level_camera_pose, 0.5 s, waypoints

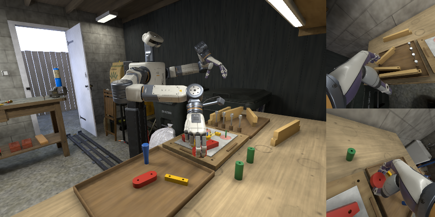R 126 305 550, 0 100 0, -13 0 -99, 47, tips 15 14 124, 24 76 125, 7 76 125, -10 42 56, -22 42 51. L 352 70 1111, 0 100 0, -90 0 44, 96, tips 15 12 123, 21 -106 124, 4 -106 125, -13 -107 122, -28 -104 102. Base. Camera 384, -1 24 97, 100 4 0
R531576387500600500487500401047t500500500i500500500m500500500r500500500l500500500 L588517528500600500410500544096t500500500i500500500m500500500r500500500l500500500 B500500500

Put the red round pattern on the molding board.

R564571424501600500496500400032t502523496i499488498m500488497l501500500
